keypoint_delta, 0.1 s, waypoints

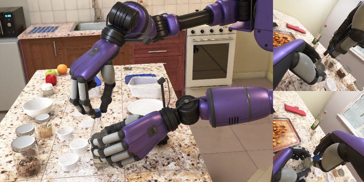R -161 497 973, 0 100 2, -82 1 -57, 19, tips 27 59 217, 42 103 219, 11 105 219, -17 73 98, -38 74 89. L -157 614 970, -85 38 37, 40 0 92, 58, tips 27 -39 218, 37 -124 219, 7 -124 219, -22 -119 213, -48 -123 191. Camera 740, -2 41 91, 100 4 0

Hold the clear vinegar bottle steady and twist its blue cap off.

R498500502487501491520501498t500529490i497486495m499486495r499502500l501500500 L499504498495500487507501514t498469493i499517496m500508498r500503499l500499500
